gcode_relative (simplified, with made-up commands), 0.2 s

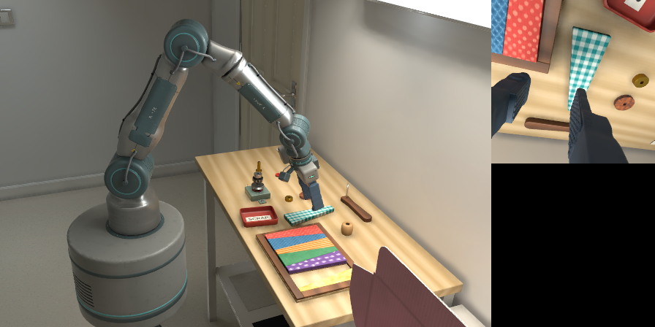R 452 -327 94, 33 -2 -94, 41 90 12, 50. Base. Camera -595 -1108 844, 63 64 -45, 72 -70 1

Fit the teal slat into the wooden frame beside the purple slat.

G91 G1 X19.2 Y20.6 Z-17.5 A2.4 B-3.8 C-0.7 S50.4
